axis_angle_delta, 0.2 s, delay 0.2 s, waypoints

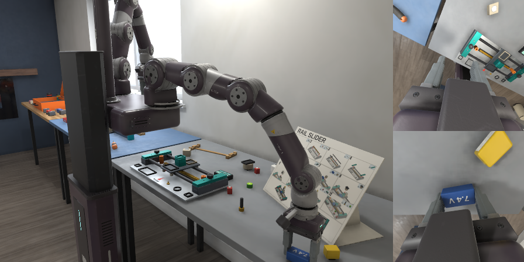R 184 -673 23, 0 0 -100, 18 -98 0, 63. L 301 349 357, 0 0 -100, 34 -94 0, 56. Base. Camera -498 -1096 567, 59 77 -24, 79 -61 -1

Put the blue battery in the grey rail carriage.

right position: 0.5 2.1 2.9; rotation: -0.80 -0.27 -0.54 0.4; gripper: 5.3
left position: 0.1 0.0 -0.1; rotation: 0.40 -0.39 -0.83 0.4
base: 0.0 0.0 0.0
